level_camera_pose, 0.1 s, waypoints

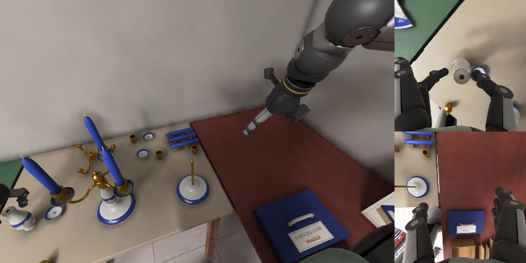R 209 310 393, -1 94 34, 91 -13 39, 126, tips 0 -75 145, 23 74 147, 0 74 147, -23 74 147. L -562 519 224, -21 97 12, 51 1 86, 46, tips 0 33 145, 23 -98 133, 0 -31 147, -23 -100 132. Base. Camera 620, 0 66 75, 100 0 0
R552577348499594534591487539126t500500500i500500500m500500500r500500500 L359630306479597512551501586046t500500500i500500500m500500500r500500500 B500500500

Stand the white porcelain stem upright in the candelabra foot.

L360630306470594517551500586046i500495496r500497497
